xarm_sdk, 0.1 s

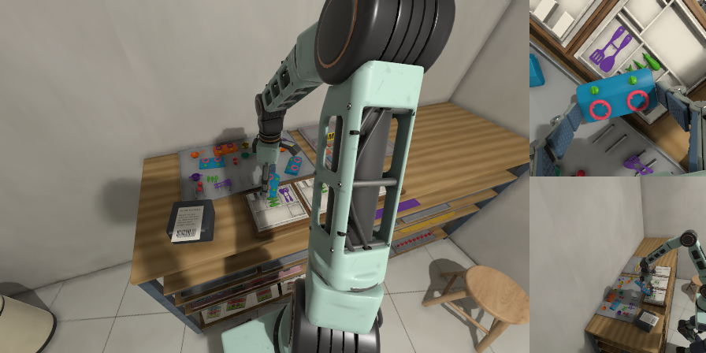R 477 -76 72, 1 -1 -100, -85 52 -1, 106. Base. Camera -3 108 602, 67 -23 -70, -33 -94 0
arm.set_servo_cartesian([477.2, -76.0, 71.5, -179.5, 0.0, -121.6])
arm.set_gripper_position(652)
base.move(0.0, 0.0, 0.0)

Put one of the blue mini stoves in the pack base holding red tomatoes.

arm.set_servo_cartesian([448.6, -69.8, 71.2, -179.8, 0.1, -139.8])
arm.set_gripper_position(593)
base.move(-0.1, -0.2, 0.0)
